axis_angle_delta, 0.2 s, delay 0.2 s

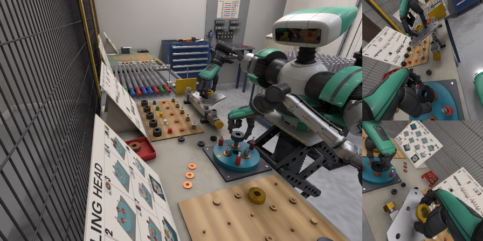R 406 -167 155, 0 1 -100, 90 44 0, 39, tips 15 19 124, 24 73 125, 6 74 125, -10 43 55, -22 42 51. L 399 81 89, 0 1 -100, -48 87 1, 28, tips 15 -17 124, 14 -75 125, 6 -45 62, -10 -43 56, -22 -42 51. Base. Camera 808 591 480, -29 -83 -48, -95 32 1

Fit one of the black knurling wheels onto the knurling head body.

right position: 0.0 0.0 0.1; gripper: 2.4; thumb: 0.3 3.3 -1.1; index: -0.2 -1.6 -0.4; middle: 0.0 -1.6 -0.6; ring: 0.0 0.0 0.0; little: 0.0 0.0 0.0
left position: -0.1 0.0 -1.0; rotation: -0.91 -0.07 -0.40 0.2; gripper: 1.3; thumb: 0.2 -2.1 -0.4; index: 0.3 2.0 -0.5; middle: 0.0 0.0 0.0; ring: 0.0 0.0 0.0; little: 0.0 0.0 0.0
base: 0.0 0.0 0.0
